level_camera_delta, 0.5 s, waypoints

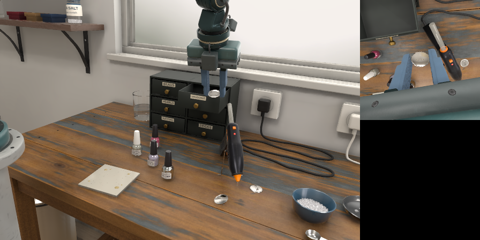R 91 174 681, 13 95 29, 94 -2 -34, 28. Camera 368, 1 35 94, 100 -4 0

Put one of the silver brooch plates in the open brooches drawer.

R470487599491506507472
